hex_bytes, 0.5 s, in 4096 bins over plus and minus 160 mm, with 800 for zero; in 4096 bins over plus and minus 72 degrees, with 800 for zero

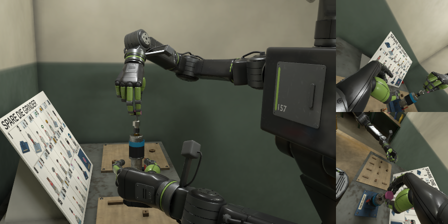R -89 186 904, 1 100 1, -10 1 -100, 19, tips 16 28 124, 24 62 125, 6 61 125, -9 40 58, -21 40 52. L -68 253 656, -15 0 99, 99 0 15, 25, tips 15 -19 124, 15 -74 125, 7 -43 74, -10 -40 66, -21 -39 59. Base. Camera 415, 0 20 98, 100 -2 0

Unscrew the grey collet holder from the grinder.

7FF8098078017FE26BF437F276B82E80D8428167FC83A8187F48097F77FC80C7F77FD7FB7F8800800800BED800800800800800800800800800800800800800800800800800800
